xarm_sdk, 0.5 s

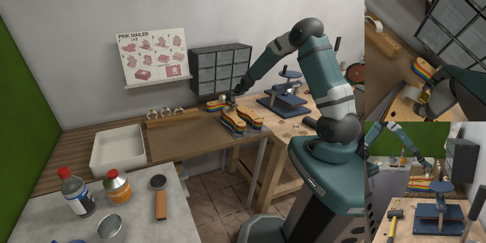R 292 -532 1031, 6 0 -100, 31 -95 2, 22, tips 15 20 124, 15 70 125, 6 44 72. Base. Camera 554 488 1581, 5 -84 -54, -100 -1 -6
arm.set_servo_cartesian([291.7, -531.5, 1031.1, 179.0, -3.0, 17.9])
arm.set_gripper_position(196)
arm.move_thumb(15.0, 20.1, 124.1)
arm.move_index(15.3, 70.4, 124.9)
arm.move_middle(6.3, 44.0, 72.3)
base.move(0.0, 0.0, 0.0)

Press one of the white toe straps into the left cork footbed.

arm.set_servo_cartesian([365.2, -539.7, 1053.5, 178.8, -6.6, 19.3])
arm.set_gripper_position(163)
arm.move_thumb(14.9, 24.0, 123.9)
arm.move_index(14.9, 70.5, 124.9)
arm.move_middle(6.3, 43.8, 74.3)
